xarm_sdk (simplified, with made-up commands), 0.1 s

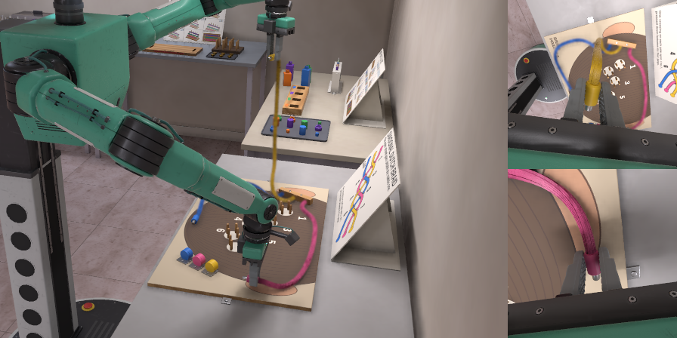R 615 -233 31, 0 0 -100, -2 -100 0, 17. L 552 342 460, 0 0 -100, 90 -43 0, 17. Base. Camera 783 -1389 882, -14 89 -42, 98 18 5
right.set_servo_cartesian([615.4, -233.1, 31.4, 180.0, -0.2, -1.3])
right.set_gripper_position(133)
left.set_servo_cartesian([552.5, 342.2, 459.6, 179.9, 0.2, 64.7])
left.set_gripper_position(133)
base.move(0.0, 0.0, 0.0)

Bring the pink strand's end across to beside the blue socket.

right.set_servo_cartesian([614.7, -206.4, 72.5, 179.6, 0.2, 2.7])
right.set_gripper_position(0)
left.set_servo_cartesian([552.2, 342.8, 459.7, 179.9, 0.2, 64.7])
left.set_gripper_position(0)
